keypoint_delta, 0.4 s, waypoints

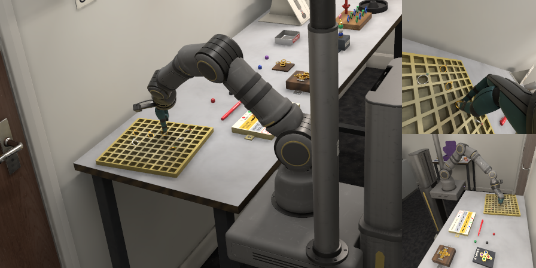R -210 948 1703, 0 100 0, -10 0 100, 0, tips 13 31 104, 14 46 106, 5 37 61. Base. Camera 1844, -5 50 86, 99 11 0

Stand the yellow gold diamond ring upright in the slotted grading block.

R569475504475499528468493526t500502499i500497499m500500500 B500500500
